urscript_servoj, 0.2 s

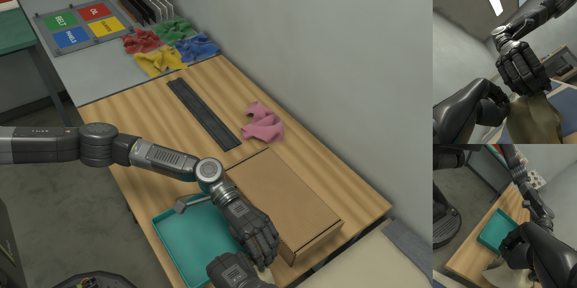R joints 121 74 -115 97 -44 73 104, 417 -326 141, 7 9 -99, 0 100 9, 0, tips 15 52 120, 21 56 125, 3 57 125, -13 52 122, -28 54 110. L joints 77 -13 -73 45 142 -35 -80, 509 -324 141, 1 -74 -67, 0 67 -74, 0, tips 16 -47 121, 21 -61 125, 4 -55 124, -13 -54 122, -28 -55 110. Torso joints 258. Base. Camera 286 -503 841, 35 55 -76, 84 -54 0
servoj([2.1177, 1.2996, -2.0129, 1.6964, -0.7676, 1.2782, 1.8114]) # right
rq_move(255) # right
set_thumb([0.015, 0.052, 0.120]) # right
set_index([0.021, 0.056, 0.125]) # right
set_middle([0.003, 0.057, 0.125]) # right
set_ring([-0.013, 0.052, 0.122]) # right
set_little([-0.028, 0.054, 0.110]) # right
servoj([1.3376, -0.2265, -1.2827, 0.7853, 2.4791, -0.6135, -1.3880]) # left
rq_move(255) # left
set_thumb([0.016, -0.047, 0.121]) # left
set_index([0.021, -0.061, 0.125]) # left
set_middle([0.004, -0.055, 0.124]) # left
set_ring([-0.013, -0.054, 0.122]) # left
set_little([-0.028, -0.055, 0.110]) # left
set_torso([0.258])
set_base([0.000, 0.000, 0.0000])

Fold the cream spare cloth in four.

servoj([2.1013, 1.3046, -2.0171, 1.6983, -0.7730, 1.2652, 1.7976]) # right
set_thumb([0.018, 0.069, 0.110]) # right
set_index([0.020, 0.040, 0.118]) # right
set_middle([0.004, 0.049, 0.121]) # right
servoj([1.2849, -0.2365, -1.2337, 0.7672, 2.4856, -0.6301, -1.4662]) # left
set_thumb([0.018, -0.068, 0.110]) # left
set_index([0.020, -0.042, 0.118]) # left
set_middle([0.005, -0.050, 0.122]) # left
set_base([0.000, 0.000, -0.0003])
